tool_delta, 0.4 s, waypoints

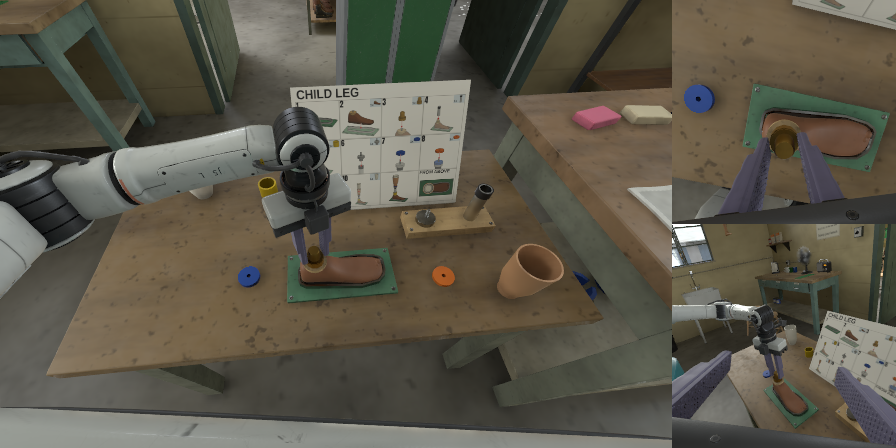R 339 146 176, -86 29 42, 50 30 81, 128. L -44 467 288, 0 100 0, 90 0 44, 34. Base. Head 2 53. Camera 577, 0 79 61, 100 0 0

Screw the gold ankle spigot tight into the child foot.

R500500500500500500500 L500500501500500413480 B500500500 E500500
